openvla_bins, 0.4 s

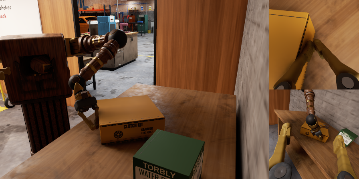R -498 -62 794, 94 -7 35, 35 24 -90, 100. L -162 150 846, 42 86 -28, -80 21 -56, 0. Camera 478, -2 -94 -34

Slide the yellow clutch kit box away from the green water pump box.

128 128 128 128 128 128 255 177 118 152 128 114 123 1
